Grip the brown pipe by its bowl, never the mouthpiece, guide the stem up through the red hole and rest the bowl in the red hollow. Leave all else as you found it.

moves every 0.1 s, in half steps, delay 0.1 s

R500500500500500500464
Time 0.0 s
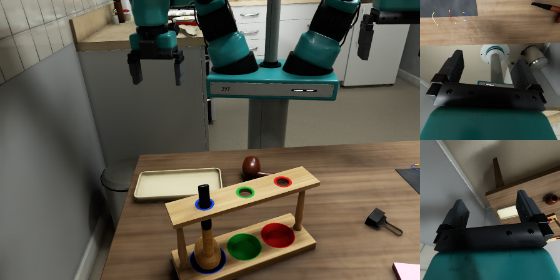C529 R469558426500600500599500484094 L584538391500600499401500516094

R508502494500504500500 L506500500
R521504483500508500500 L516500497
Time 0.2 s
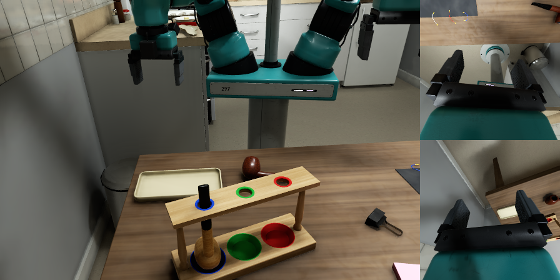C529 R469558426500600500599500484087 L584538391500600499401500516094

R542510467500516502500 L532500494
R561514450498524502500 L546500491
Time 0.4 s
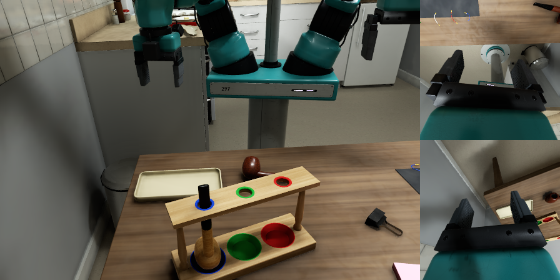C529 R472559424500600500598500480069 L586538390500600499401500516094

R575518440498530502500 L553500489
R578518437498534502500 L554500491
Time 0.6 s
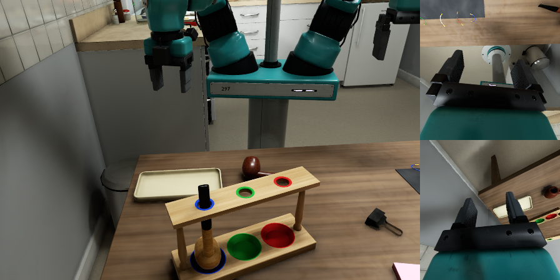C529 R479561418499600500595501470058 L592538389500600499401500516094

R576520437496536502500 L548500491
R575520440496536502500 L536500494
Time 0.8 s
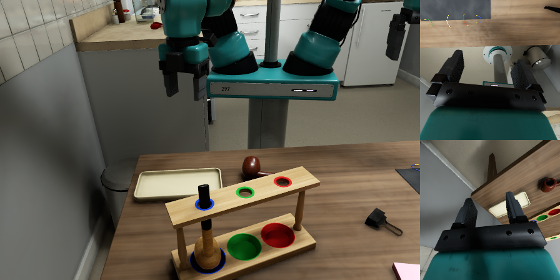C529 R488563411498600499591502458058 L597538388500600499401500516094

R569520444498536502500 L520500497
R565520448498534502500
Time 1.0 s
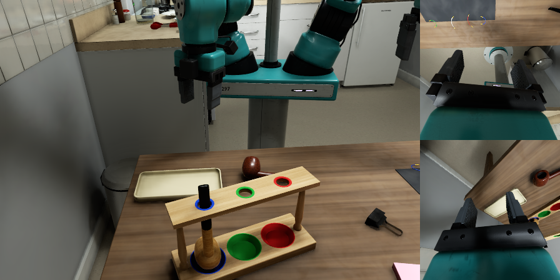C529 R496565405496600499584502445058 L601538388500600499401500516094

R561520450498534504500
R555520455498534504500
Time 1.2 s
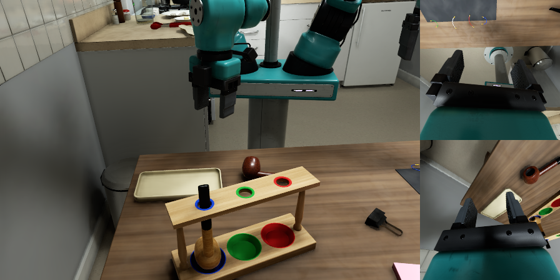C529 R503567399495600499576503435058 L601538388500600499401500516094

R552520459496534502500
R550520461496536502500
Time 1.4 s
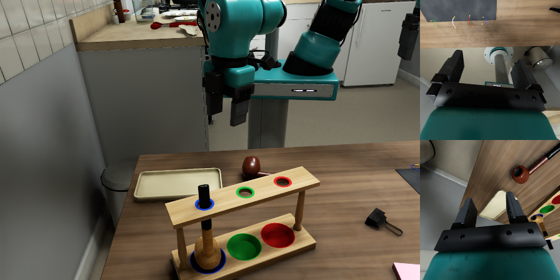C529 R509569394493600499566504425058 L601538388500600499401500516094

R544518465496536502500
R542520465498536502500
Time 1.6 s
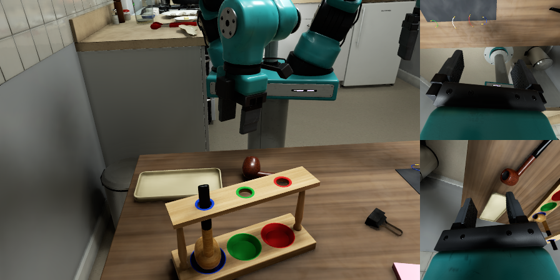C529 R515571390492600499555503417058 L601538388500600499401500516094

R536520470498534502500
R533520474498534502500
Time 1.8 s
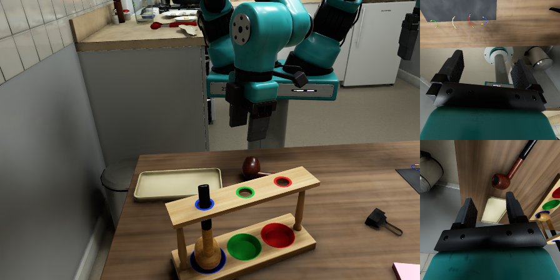C529 R519574387491600499543503410058 L601538388500600499401500516094

R529520476496534502500 L500500500
R525520479496536504500
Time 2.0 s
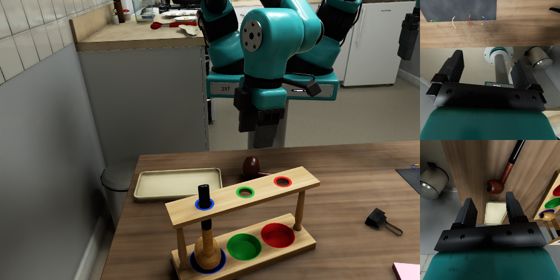C529 R523576384490600500531503405058 L601538388500600499401500516094

R521520483498536504500
R517520487498536502500
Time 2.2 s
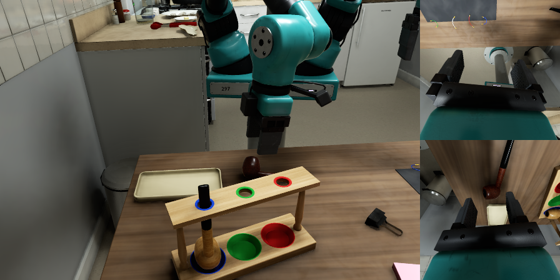C529 R525578382488599500518502402058 L601538388500600499401500516094

R514520491498534502500
R508518494498534502500
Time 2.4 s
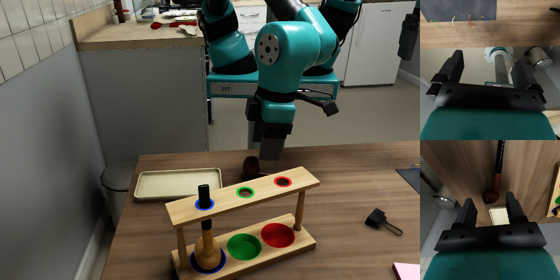C529 R527580381488599501504502400058 L601538388500600499401500516094

R506518496498530502500
R502510498498520502500
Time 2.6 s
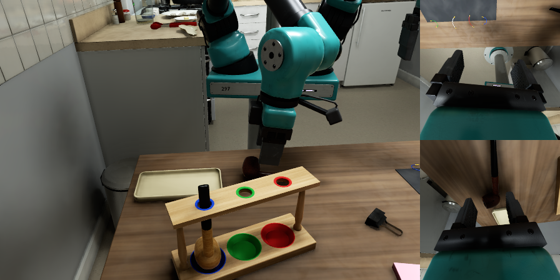C529 R528582380487599502491501400058 L601538388500600499401500516094

R500506500498510502500
hold
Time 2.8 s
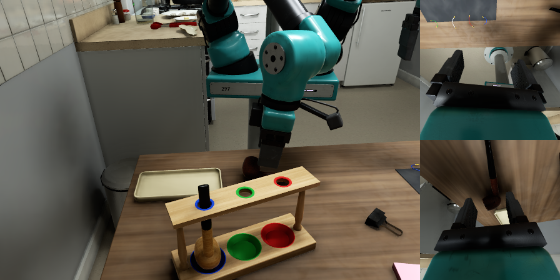C529 R528583380486599502485500401058 L601538388500600499401500516094

R500500500500500500500
hold
hold
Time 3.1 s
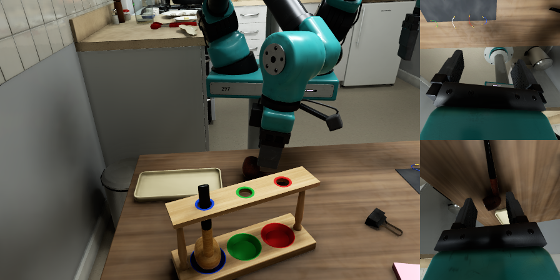C529 R528583380486599502484500401058 L601538388500600499401500516094

R498502500
R488512503
R478526505
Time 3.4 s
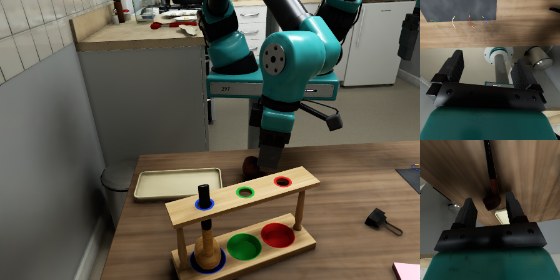C529 R528583380486599502484500401058 L601538388500600499401500516094

R478538505
R482546505
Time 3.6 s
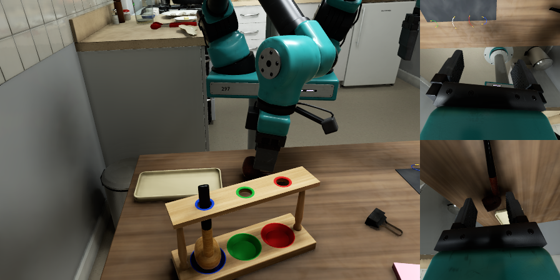C529 R525586381486599502484500401058 L601538388500600499401500516094

R490538503
R494524498
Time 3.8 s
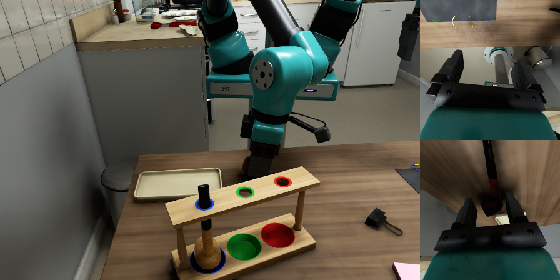C529 R523591381486599502484500401058 L601538388500600499401500516094

R498506492501496512500
R497496486504494526500
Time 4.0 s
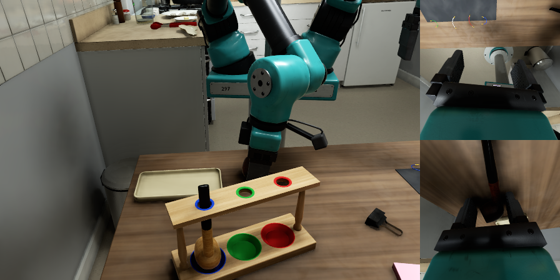C529 R523594381486599502484500401058 L601538388500600499401500516094

R501490484504492532500
R501488482504492532500
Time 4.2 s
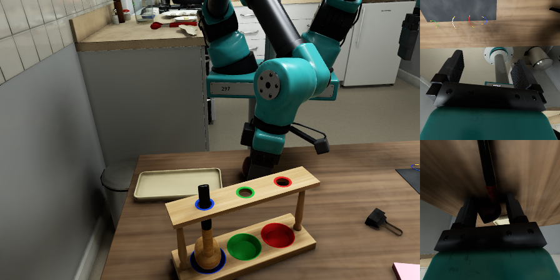C529 R523593380477597503487500401058 L601538388500600499401500516094

R501490482504492528500
R499496484503494522500
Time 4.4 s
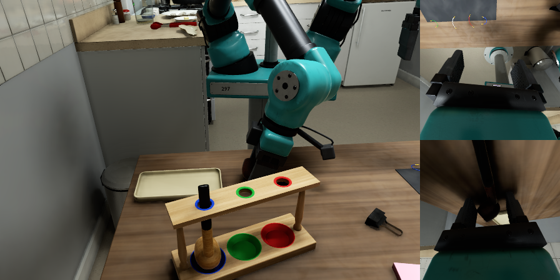C529 R523592378465594503490500401058 L601538388500600499401500516094

R497504486501494512500
R495510488500494504500
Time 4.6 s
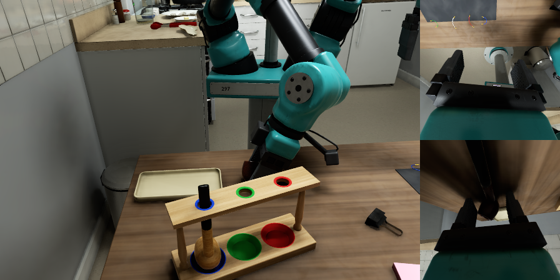C529 R523592376458591503492500400058 L601538388500600499401500516094

R496508494
hold
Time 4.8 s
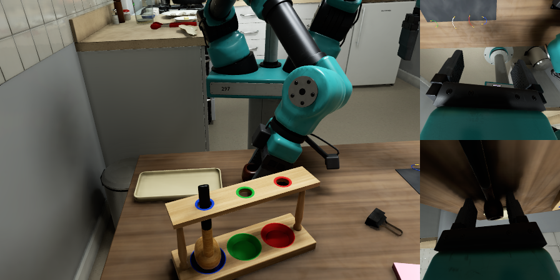C529 R522593375456590503494500400058 L601538388500600499401500516094

hold
R500500500500500500460
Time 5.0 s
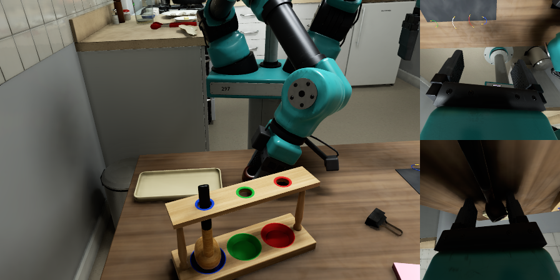C529 R522593374456590502495500400058 L601538388500600499401500516094

R500500500500500500460
R500500500500500500460
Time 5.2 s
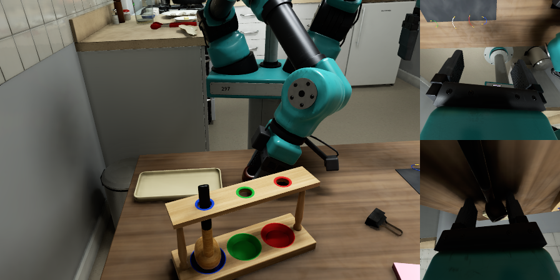C529 R522593374456590502495500400053 L601538388500600499401500516094

R500500500500500500460
R500500500500500500461
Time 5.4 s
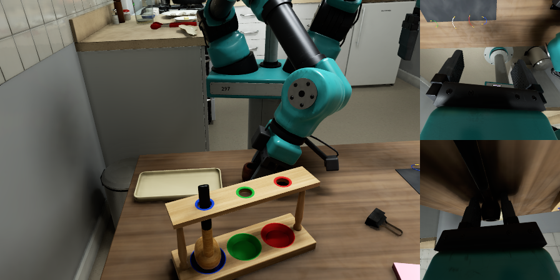C529 R522593374456590502495500400037 L601538388500600499401500516094

hold
hold
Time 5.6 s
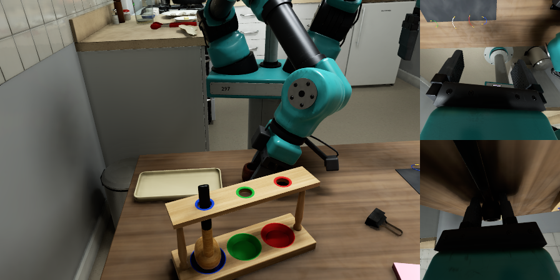C529 R522593374456590502495500400036 L601538388500600499401500516094

hold
R498484498498502498500
R498468498496506494500
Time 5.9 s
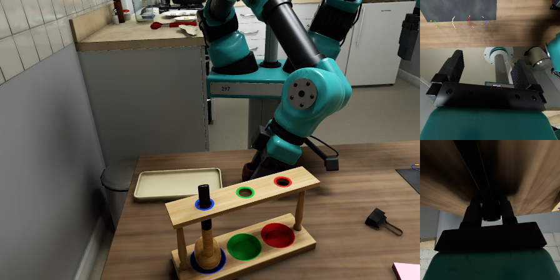C529 R522593374456590502495500400036 L601538388500600499401500516094

R496458498493512486500
R492462496493520480500
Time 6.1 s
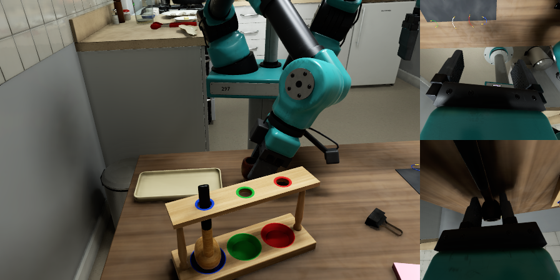C529 R522588374459591502492498400036 L601538388500600499401500516094

R488466493491524477500
R485472491488524475500
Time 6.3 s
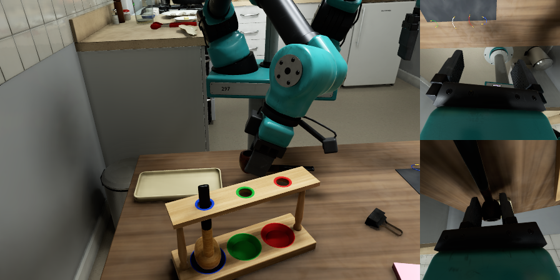C529 R520584374467594502483496402036 L601538388500600499401500516094

R481478491489522477500
R481484487488524475500
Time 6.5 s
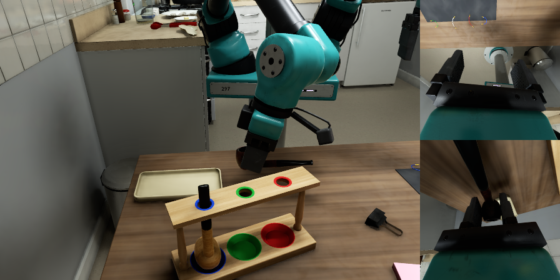C529 R519581372476597500474494404036 L601538388500600499401500516094

R481492485490524475500
R479494483491524477500
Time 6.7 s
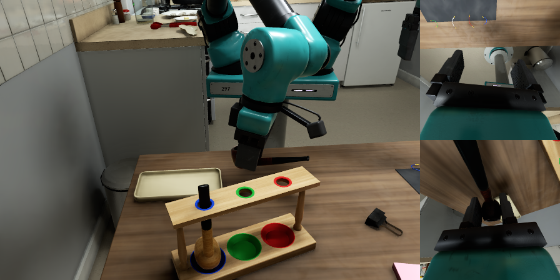C529 R517580371485599498464493407036 L601538388500600499401500516094

R481500481489524477500
R481504479488524475500
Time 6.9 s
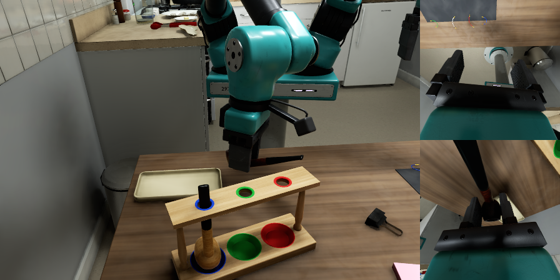C529 R515579369494600496455493411036 L601538388500600499401500516094

R481510477488524475500
R485512477489522477500
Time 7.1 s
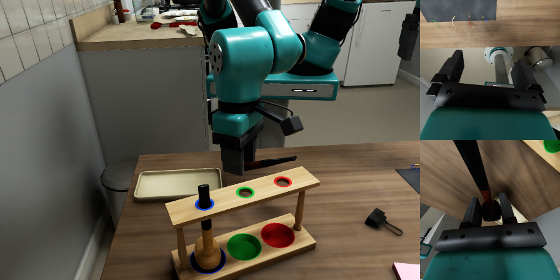C529 R513580367503600491447494415036 L601538388500600499401500516094

R487516479489524477500
R491518481489524477500
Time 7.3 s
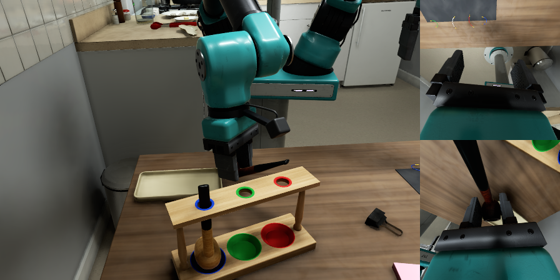C529 R511582364511598487439496421036 L601538388500600499401500516094

R495522480488522475500
R499522482489522477500
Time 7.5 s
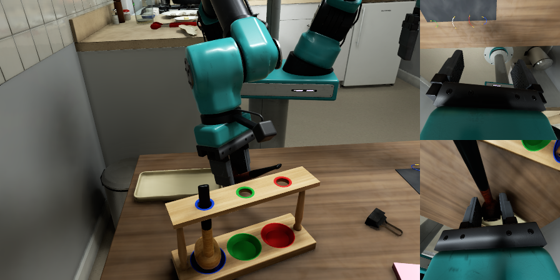C529 R510584362518597481432499427036 L601538388500600499401500516094

R499518488491518482500
R500512492495512488500
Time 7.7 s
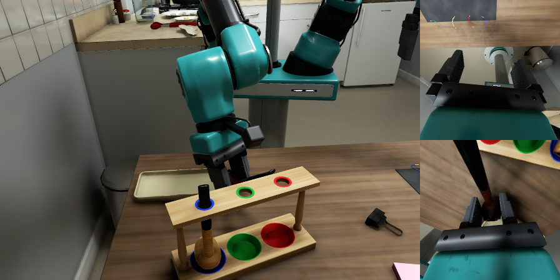C529 R510587360525594476426502432036 L601538388500600499401500516094

R500506496498506494500
hold
